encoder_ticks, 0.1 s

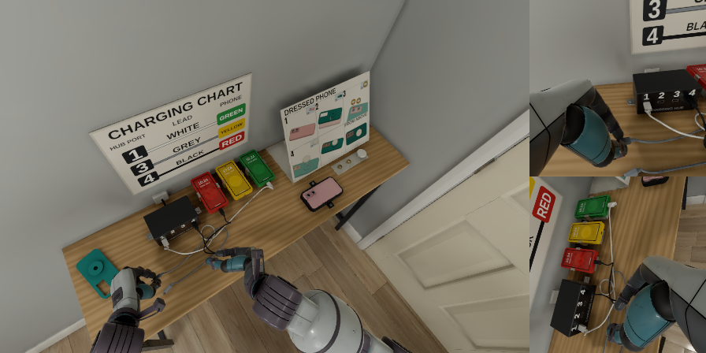R joints 27 13 -26 121 4 -91 139, 669 -43 149, 65 62 -44, 22 -70 -68, 12, tips 21 36 153, 23 81 155, 8 54 93. L joints 49 42 -51 104 30 -59 74, 735 136 68, 11 -40 -91, -97 -24 -1, 0, tips 22 -45 153, 24 -70 155, 9 -55 83. Torso joints 549. Base. Camera 476 12 926, 38 -35 -86, -56 -83 9
2360,2195,1756,3421,2093,1013,3628,12,21,36,153,23,81,155,8,54,93,2608,2531,1468,3229,2386,1374,2891,0,22,-45,153,24,-70,155,9,-55,83,549,0,0,2048

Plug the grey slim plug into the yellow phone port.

2357,2184,1765,3424,2108,1006,3633,11,21,36,153,23,81,154,8,54,93,2626,2555,1459,3217,2488,1459,2777,0,23,-53,151,25,-63,153,9,-55,81,549,0,0,2048
